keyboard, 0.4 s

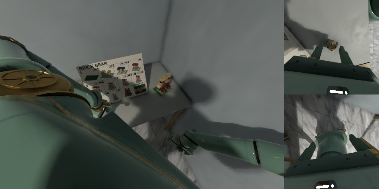R 223 682 85, 0 100 0, 77 0 -64, 110. L -247 599 254, 0 100 -1, -27 -1 -96, 51. Base. Head 40 54. Camera 1390, 0 81 58, 100 0 0

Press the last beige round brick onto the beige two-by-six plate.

L> f11
